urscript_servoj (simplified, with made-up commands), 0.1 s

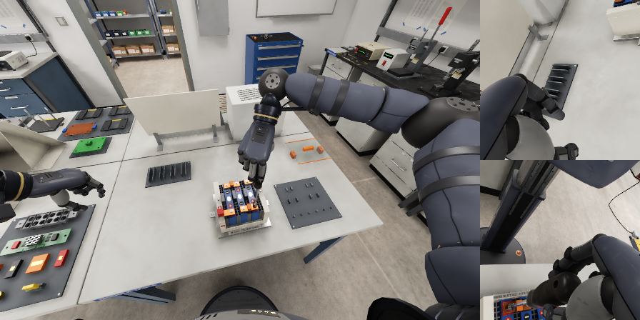R joints 95 30 -90 95 131 -92 -89, 414 -72 305, 0 0 -100, -91 42 0, 26, tips 14 23 124, 24 64 126, 6 64 125, -10 40 64, -21 40 57. L joints 110 105 -112 122 97 -56 -21, 390 400 243, 0 0 -100, -82 57 0, 19, tips 15 -23 125, 16 -70 125, 6 -43 74, -10 -40 66, -21 -39 59. Torso joints 864. Base. Camera 129 -4 674, 67 -4 -74, -5 -100 0
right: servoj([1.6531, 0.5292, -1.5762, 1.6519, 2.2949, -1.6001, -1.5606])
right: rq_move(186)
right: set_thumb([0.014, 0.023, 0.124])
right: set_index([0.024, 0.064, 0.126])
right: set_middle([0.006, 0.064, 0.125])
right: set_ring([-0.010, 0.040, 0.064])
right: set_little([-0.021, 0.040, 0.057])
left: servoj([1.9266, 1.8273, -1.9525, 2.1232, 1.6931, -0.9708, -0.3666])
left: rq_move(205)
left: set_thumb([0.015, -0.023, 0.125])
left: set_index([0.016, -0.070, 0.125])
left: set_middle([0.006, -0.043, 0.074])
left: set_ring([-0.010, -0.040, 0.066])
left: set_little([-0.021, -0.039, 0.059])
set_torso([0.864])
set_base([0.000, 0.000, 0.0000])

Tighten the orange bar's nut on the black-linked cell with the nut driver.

right: servoj([1.6520, 0.5624, -1.5739, 1.6806, 2.2911, -1.5435, -1.4832])
right: rq_move(226)
right: set_thumb([0.016, 0.039, 0.121])
right: set_index([0.023, 0.055, 0.123])
right: set_middle([0.006, 0.060, 0.123])
right: set_ring([-0.010, 0.040, 0.061])
right: set_little([-0.021, 0.040, 0.056])
left: servoj([1.9266, 1.8276, -1.9518, 2.1250, 1.6918, -0.9712, -0.3646])
left: rq_move(206)
left: set_thumb([0.016, -0.023, 0.125])
left: set_index([0.015, -0.070, 0.125])
left: set_middle([0.006, -0.044, 0.074])
set_base([0.000, 0.000, 0.0001])
